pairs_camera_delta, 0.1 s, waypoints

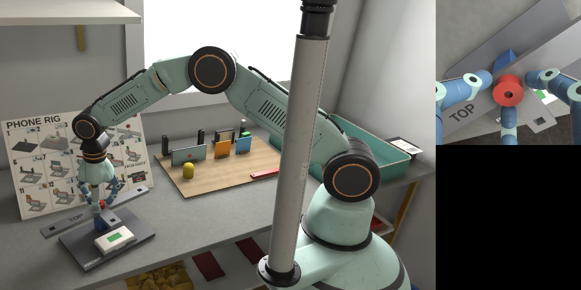R -335 164 1023, -9 87 48, 93 24 -28, 39, tips 0 -27 146, 24 14 146, -23 14 146. Base. Camera 772, 8 -87 -48

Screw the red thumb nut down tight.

position x=+1 y=+0 z=+0 rotation rx=-0.1 ry=-0.3 rz=-0.1 grip=-4 thumb thumb_x=+0 thumb_y=+4 thumb_z=+0 index index_x=-4 index_y=-2 index_z=+0 middle middle_x=+3 middle_y=-2 middle_z=+0 | base forward=+0 left=+0 turn_left=+0.0
